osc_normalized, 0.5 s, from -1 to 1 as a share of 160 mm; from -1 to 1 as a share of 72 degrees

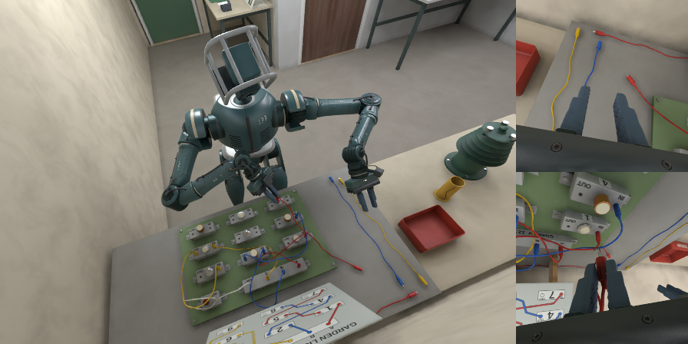R 399 44 209, 47 46 -75, -70 71 0, 12. L 511 379 198, 74 14 -66, 19 -98 0, 30. Base. Camera 843 -46 1005, -59 5 -80, 19 98 -9

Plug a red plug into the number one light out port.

[0.000, 0.000, 0.000, 0.000, 0.000, 0.000, 1.00, 0.000, 0.000, 0.000, 0.000, 0.000, 0.000, 0.45, -0.001, 0.000, -0.030]
